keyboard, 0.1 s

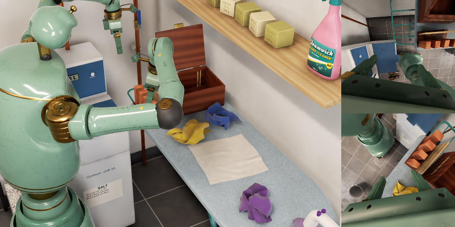R -80 966 1477, -19 97 13, 20 -9 97, 70. L -222 918 1788, 8 100 -1, 17 -2 -98, 110. Base. Camera 2016, -1 58 82, 100 1 0

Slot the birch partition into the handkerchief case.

R> d2 f1 w10 i1 e3 j1 x7 L> a2 f5 w3 e1
